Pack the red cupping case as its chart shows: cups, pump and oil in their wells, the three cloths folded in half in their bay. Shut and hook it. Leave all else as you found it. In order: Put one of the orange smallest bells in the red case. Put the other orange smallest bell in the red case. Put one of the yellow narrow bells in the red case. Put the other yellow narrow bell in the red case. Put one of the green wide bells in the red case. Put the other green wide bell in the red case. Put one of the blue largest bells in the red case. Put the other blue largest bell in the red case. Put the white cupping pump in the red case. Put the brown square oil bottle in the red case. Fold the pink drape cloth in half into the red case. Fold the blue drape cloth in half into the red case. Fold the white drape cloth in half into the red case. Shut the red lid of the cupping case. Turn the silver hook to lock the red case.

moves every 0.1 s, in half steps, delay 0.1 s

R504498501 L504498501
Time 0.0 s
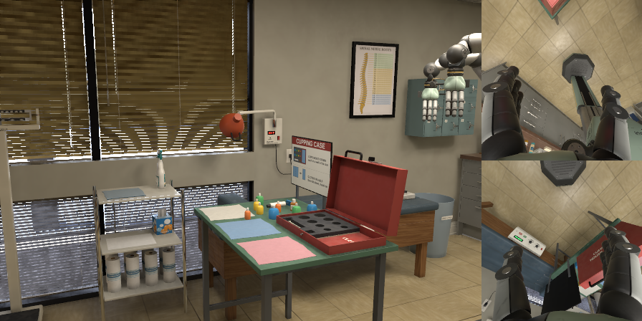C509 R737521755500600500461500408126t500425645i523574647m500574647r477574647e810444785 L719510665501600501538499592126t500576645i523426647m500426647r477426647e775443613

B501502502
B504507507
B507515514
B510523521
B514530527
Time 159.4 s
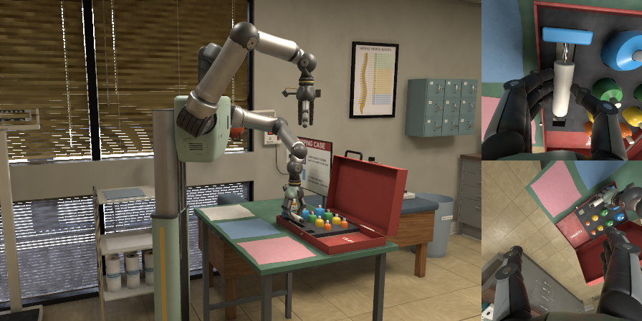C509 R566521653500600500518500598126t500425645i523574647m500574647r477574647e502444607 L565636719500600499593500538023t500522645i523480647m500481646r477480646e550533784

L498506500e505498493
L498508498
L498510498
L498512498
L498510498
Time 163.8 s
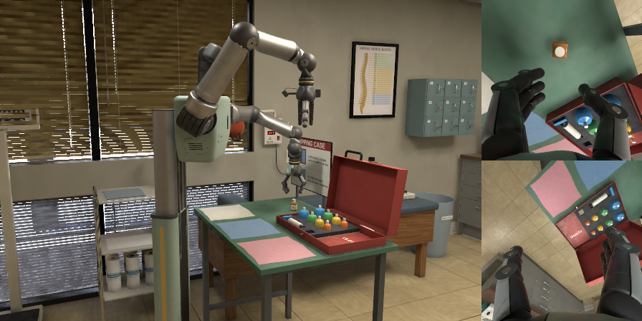C509 R566521653500600500518500598126t500425645i523574647m500574647r477574647e502444607 L574622788500600500594500467055t500537645i523465647m500465647r477465647e516518819

L504516536
L501510522
L498504511
L498498500500500500500
hold
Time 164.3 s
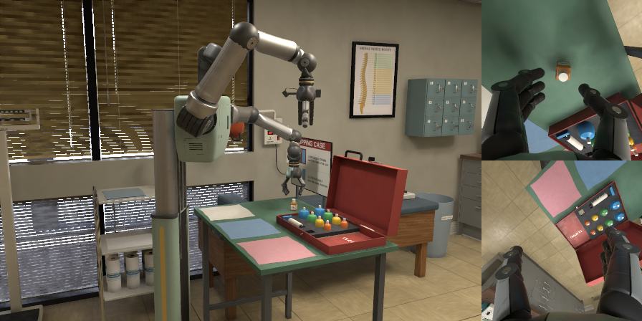C509 R566521653500600500518500598126t500425645i523574647m500574647r477574647e502444607 L575626798500600501594500467055t500537645i523465647m500465647r477465647e514519820

hold
L498508498
L500518498
L500528500
L500536500
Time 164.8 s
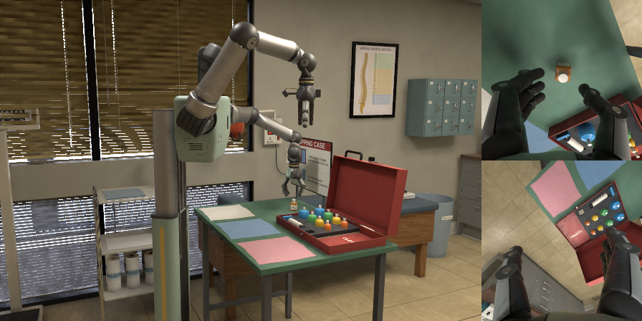C509 R566521653500600500518500598126t500425645i523574647m500574647r477574647e502444607 L575628798500600501594500467055t500537645i523465647m500465647r477465647e515520819

L500538498
L500536498e518506490
L500534498e520506488
L500530498500500498500
L496528499
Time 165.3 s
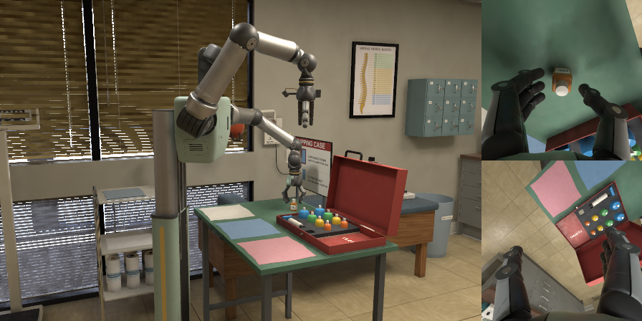C509 R566521653500600500518500598126t500425645i523574647m500574647r477574647e502444607 L576639798500600501594500467055t500537645i523464647m500465647r477465647e519522817

L498520498
L498508498
hold
hold
hold
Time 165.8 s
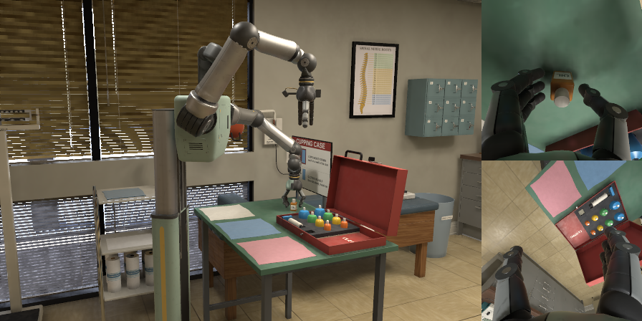C509 R566521653500600500518500598126t500425645i523574647m500574647r477574647e502443607 L575644798500600500594500467055t500537645i523464647m500465647r477465647e521524816

Lt500496500i500504500m500504500r500504500
Lt500495500i500505500m500505500r500505500
Lt500495500i500505500m500505500r500505500
Lt500495500i500505500m500505500r500505500
Lt500495500i500506500m500505500r500505500
Lt500495500i500506500m500505500r500505500
Lt500495500i500506500m500505500r500505500
